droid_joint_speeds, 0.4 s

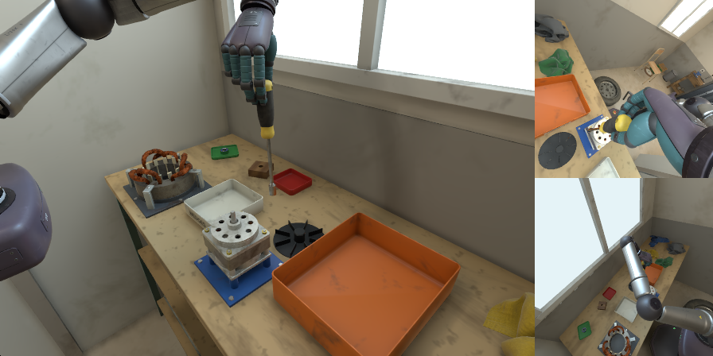R joints -26 65 -91 66 30 107 95, 521 -162 1214, 1 0 -100, -83 -56 -1, 25, tips 17 17 126, 22 59 123, 5 56 125, -10 40 66, -21 39 60. Torso joints 796. Base. Camera 208 -580 1360, 52 68 -51, 78 -63 -5

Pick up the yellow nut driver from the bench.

[-0.01, -0.01, 0.00, 0.02, 0.00, 0.00, 0.02, 0.89, 0.000, 0.000, 0.000, 0.000, 0.000, 0.000, 0.000, 0.000, 0.000, 0.000, 0.000, 0.000, 0.000, 0.000, 0.000, 0.000, 0.000, 0.000, 0.000]
